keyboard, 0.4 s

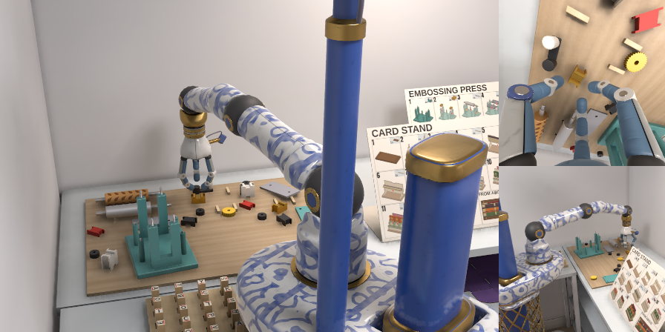R -157 859 1717, 1 100 0, 11 -1 -99, 37, tips 0 -40 147, 17 10 147, -17 10 147. Base. Camera 935, 0 43 91, 100 1 0

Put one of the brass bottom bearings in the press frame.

> f10
